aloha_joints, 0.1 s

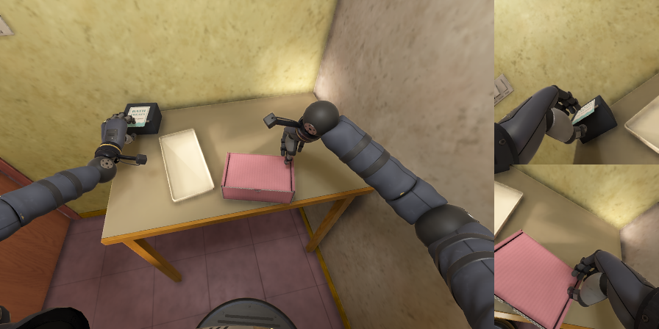R joints 47 26 -51 98 36 -86 48, 563 -87 921, -18 9 -98, 98 8 -18, 21, tips 15 29 124, 21 65 125, 4 65 125, -13 65 122, -28 68 109. L joints 39 57 -67 75 -60 -33 136, 680 444 893, 75 11 -66, -65 -9 -75, 31, tips 15 -24 125, 21 -70 125, 4 -70 125, -12 -71 121, -27 -73 109. Torso joints 738. Base. Head 3 52. Camera 125 5 1442, 61 4 -79, 6 -100 0
[0.673, 0.990, -1.164, 1.301, -1.049, -0.583, 2.371, 0.32, 0.015, -0.024, 0.125, 0.021, -0.070, 0.125, 0.004, -0.070, 0.125, -0.012, -0.071, 0.121, -0.027, -0.073, 0.109, 0.825, 0.446, -0.886, 1.706, 0.637, -1.506, 0.837, 0.22, 0.015, 0.029, 0.124, 0.021, 0.065, 0.125, 0.004, 0.065, 0.125, -0.013, 0.065, 0.122, -0.028, 0.068, 0.109, 0.738, 0.000, 0.000, 0.000, 0.061, 0.916]

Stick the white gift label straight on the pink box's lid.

[0.678, 0.973, -1.162, 1.273, -1.066, -0.573, 2.384, 0.32, 0.015, -0.024, 0.125, 0.021, -0.070, 0.126, 0.004, -0.070, 0.125, -0.012, -0.070, 0.121, -0.028, -0.072, 0.109, 0.825, 0.446, -0.886, 1.705, 0.637, -1.506, 0.837, 0.22, 0.015, 0.029, 0.124, 0.021, 0.065, 0.125, 0.004, 0.065, 0.125, -0.013, 0.066, 0.122, -0.028, 0.068, 0.109, 0.738, 0.000, 0.000, 0.000, 0.061, 0.916]
